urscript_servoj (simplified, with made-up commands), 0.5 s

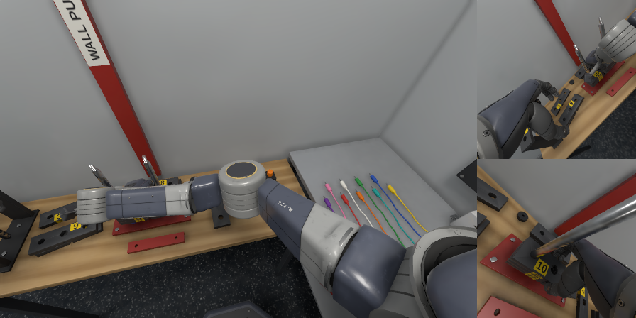R joints -32 71 -81 46 32 -85 80, 492 201 840, 1 -16 -99, 100 -1 1, 57, tips 14 11 125, 24 83 125, 6 83 126, -10 43 56, -22 42 51. L joints 93 67 -48 106 84 -98 -13, 371 429 1053, 0 -1 -100, -97 26 0, 66, tips 15 -6 124, 24 -87 125, 6 -87 125, -10 -41 66, -21 -39 60. Torso joints 556. Base. Head -12 48. Camera 110 -14 1416, 66 -15 -74, -22 -98 0
right: servoj([-0.5589, 1.2410, -1.4174, 0.8038, 0.5524, -1.4790, 1.3891])
right: rq_move(103)
right: set_thumb([0.014, 0.011, 0.125])
right: set_index([0.024, 0.083, 0.125])
right: set_middle([0.006, 0.083, 0.126])
right: set_ring([-0.010, 0.043, 0.056])
right: set_little([-0.022, 0.042, 0.051])
left: servoj([1.6221, 1.1743, -0.8429, 1.8431, 1.4719, -1.7154, -0.2224])
left: rq_move(81)
left: set_thumb([0.015, -0.006, 0.124])
left: set_index([0.024, -0.087, 0.125])
left: set_middle([0.006, -0.087, 0.125])
left: set_ring([-0.010, -0.041, 0.066])
left: set_little([-0.021, -0.039, 0.060])
set_torso([0.556])
set_base([0.000, 0.000, 0.0000])
set_head([-0.2174, 0.8325])

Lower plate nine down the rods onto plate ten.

right: servoj([-0.5476, 1.2649, -1.4007, 0.8529, 0.5591, -1.5330, 1.3835])
right: rq_move(84)
right: set_thumb([0.015, 0.007, 0.124])
right: set_index([0.024, 0.086, 0.125])
right: set_middle([0.006, 0.086, 0.126])
right: set_ring([-0.010, 0.041, 0.064])
right: set_little([-0.021, 0.039, 0.058])
left: servoj([1.6216, 1.1752, -0.8424, 1.8429, 1.4725, -1.7158, -0.2217])
left: rq_move(79)
left: set_index([0.024, -0.088, 0.125])
left: set_ring([-0.010, -0.041, 0.067])
left: set_little([-0.021, -0.039, 0.059])
